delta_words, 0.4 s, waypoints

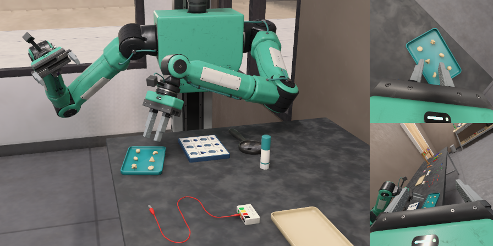R -381 330 1312, 49 7 -87, -81 41 -42, 110. L -97 491 1186, -32 88 -35, -74 0 67, 34. Camera 571, 0 36 93, 100 1 0

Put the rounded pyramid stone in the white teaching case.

R right 0 tipaway 0 L left 3 down 26 near 14 ccw 1 close 12
